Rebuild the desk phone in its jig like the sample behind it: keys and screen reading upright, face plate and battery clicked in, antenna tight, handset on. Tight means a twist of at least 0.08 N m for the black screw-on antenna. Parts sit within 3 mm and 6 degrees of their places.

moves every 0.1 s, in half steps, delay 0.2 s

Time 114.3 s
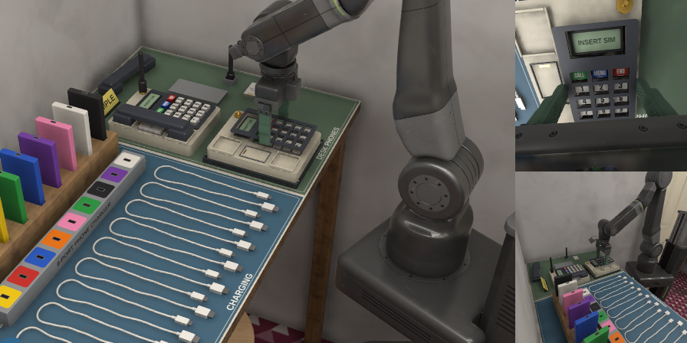C539 R523745584500600500538500592089e568620538

hold
R500502500
R500504500
R502508499
R502510499501502502500
R502510499
R502508499500500500510
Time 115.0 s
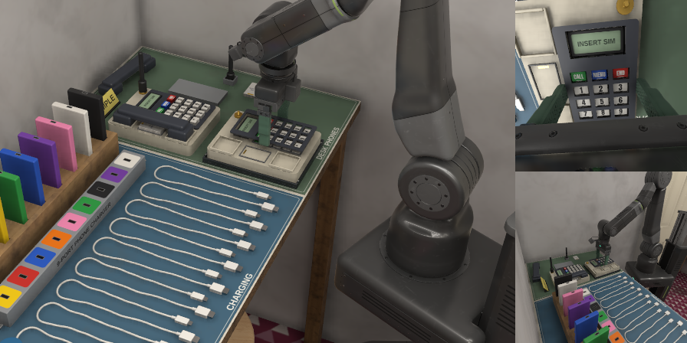C539 R523746584500600500538500592089e567620539

R500504500500498500506
hold
hold
hold
hold
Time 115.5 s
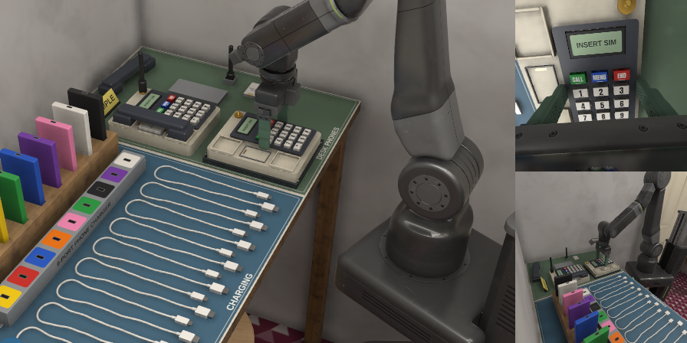C539 R522748584500600501538500592093e566620540

R502498499
R502492499
R502488499
R502488499
R502492499499500498500
hold
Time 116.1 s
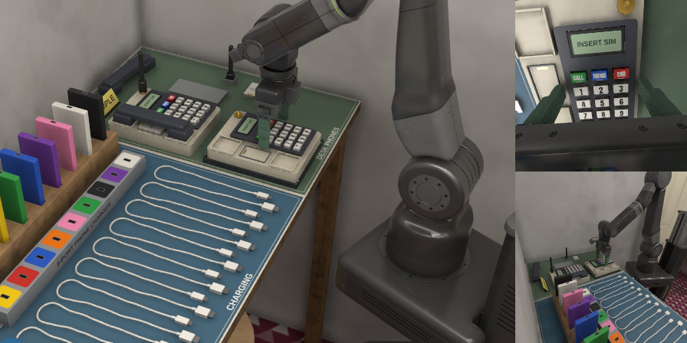C539 R523747584499600501538500592095e567620539

R500498500
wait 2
R502498499500500500481
R502500499
R502504499
R500510500
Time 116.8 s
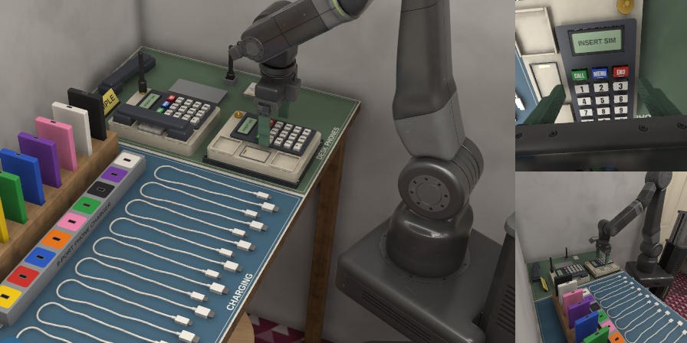C539 R523746583500600500538500592095e568620539

R500514500
R502514499
R502514499
R502518499
hold
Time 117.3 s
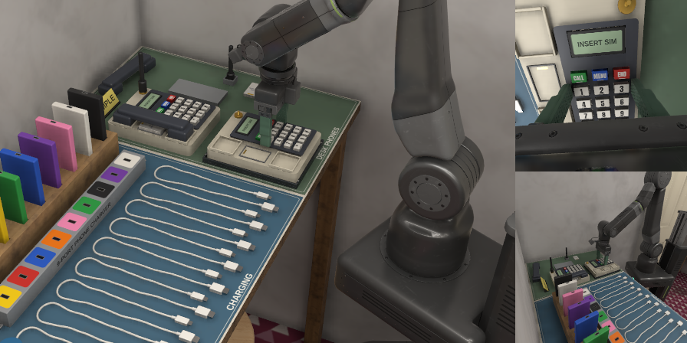C539 R522747583500600500538500592076e566620539

hold
R502524499
R500530500
hold
R500528500
R500528500500500500500
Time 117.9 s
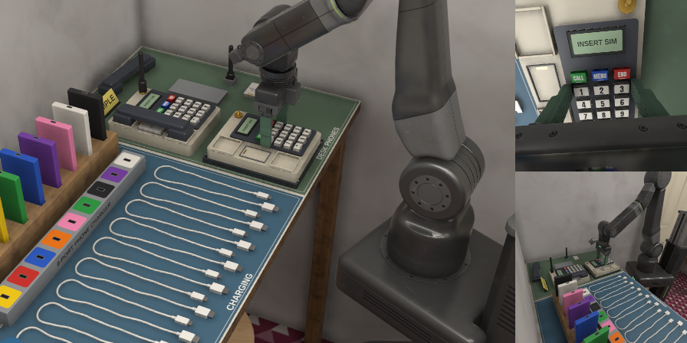C539 R523748583500600500538500592076e566620540

hold
R500524500
R501500502
R501474507500500500483
R495466529
R491476556
R486490588
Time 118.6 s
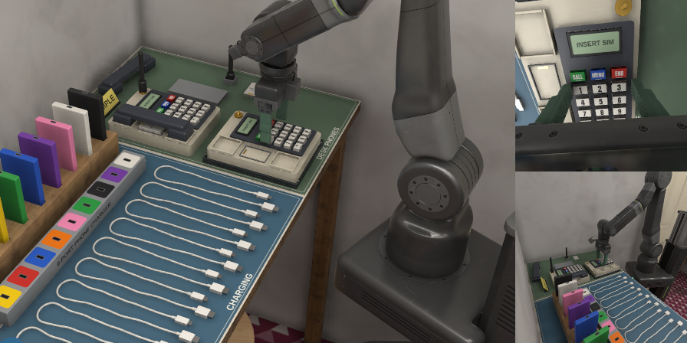C539 R522744585500600500538500592076e568620539

R482498612
R477500623
R479502624
R479516619
R482532609
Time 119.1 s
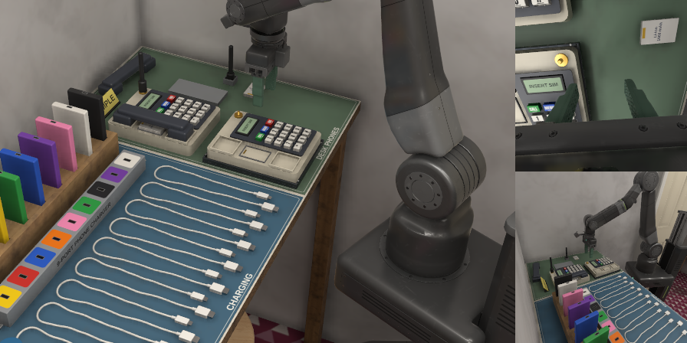C539 R517743612500600499538501592059e560625552

R485538581
R491536550
R496520521
hold
R500500497
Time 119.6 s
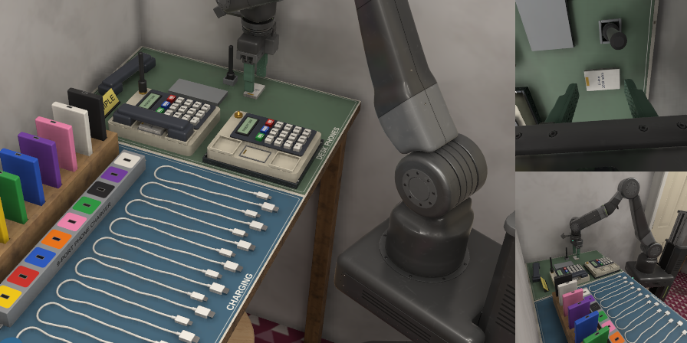C539 R513751634500600499538501592059e550636570

R500500497500502500500
hold
hold
R502508499
R502516499
